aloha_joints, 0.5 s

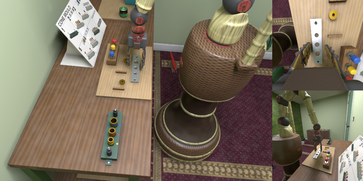R joints -5 12 46 104 1 17 -83, 461 41 61, 1 1 -100, 100 -6 1, 57. Torso joints 267. Base. Camera 487 881 835, -3 -64 -77, -100 -1 5
[-0.090, 0.209, 0.802, 1.813, 0.018, 0.305, -1.443, 0.43, 0.267, 0.000, 0.000, 0.000]

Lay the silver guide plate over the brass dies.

[-0.092, 0.229, 0.813, 1.802, 0.000, 0.285, -1.429, 0.43, 0.267, 0.000, 0.000, 0.000]
